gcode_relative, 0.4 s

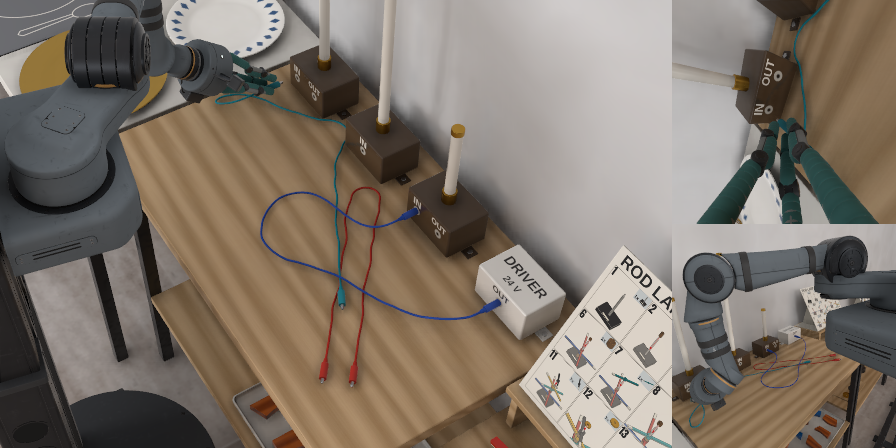R 503 433 54, 77 16 -62, -14 -91 -40, 15. Base. Camera 46 -1121 1523, 24 60 -76, 93 -36 1

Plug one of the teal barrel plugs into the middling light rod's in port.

G91 G1 X18.3 Y-0.7 Z0.2 A0.0 B0.0 C0.5 S0.3
